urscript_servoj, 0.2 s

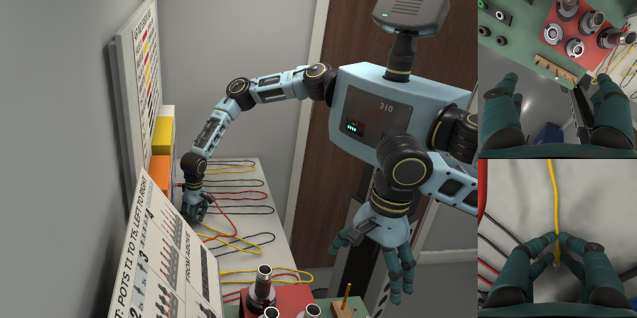R joints 56 61 -93 79 80 -55 4, 440 -392 823, 0 2 -100, 96 29 0, 0, tips 19 -8 132, 19 8 132, -19 11 132, -19 -12 131. L joints 80 56 -63 102 -92 109 -46, 471 270 1175, 0 0 -100, 0 -100 0, 112, tips 19 66 131, 19 -66 131, -19 -66 131, -19 66 131. Torso joints 825. Base. Camera 952 484 1646, -54 -68 -49, -80 60 5
servoj([0.9764, 1.0619, -1.6210, 1.3708, 1.3934, -0.9551, 0.0752]) # right
rq_move(254) # right
set_thumb([0.019, -0.008, 0.132]) # right
set_index([0.019, 0.008, 0.132]) # right
set_middle([-0.019, 0.011, 0.132]) # right
set_ring([-0.019, -0.012, 0.131]) # right
servoj([1.4001, 0.9832, -1.1022, 1.7805, -1.5981, 1.9079, -0.8000]) # left
rq_move(0) # left
set_thumb([0.019, 0.066, 0.131]) # left
set_index([0.019, -0.066, 0.131]) # left
set_middle([-0.019, -0.066, 0.131]) # left
set_ring([-0.019, 0.066, 0.131]) # left
set_torso([0.825])
set_base([0.000, 0.000, 0.0000])

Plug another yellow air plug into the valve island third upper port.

servoj([0.9623, 1.0439, -1.6227, 1.3480, 1.3894, -0.9388, 0.0738]) # right
rq_move(249) # right
set_thumb([0.019, -0.015, 0.131]) # right
set_index([0.019, 0.014, 0.130]) # right
set_middle([-0.019, 0.014, 0.131]) # right
set_ring([-0.019, -0.015, 0.130]) # right
servoj([1.3999, 0.9839, -1.1020, 1.7817, -1.5977, 1.9077, -0.7996]) # left
set_base([0.000, 0.000, 0.0002])
